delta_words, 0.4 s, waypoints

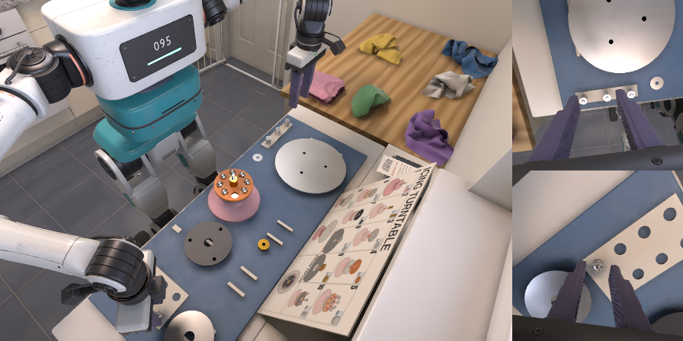R -184 690 164, 0 100 0, -13 0 99, 32. L 148 560 722, 0 100 0, -61 0 -80, 50. Base. Camera 746, 3 78 62, 100 -4 0

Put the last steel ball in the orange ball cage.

R down 25 tipaway 0 L right 0
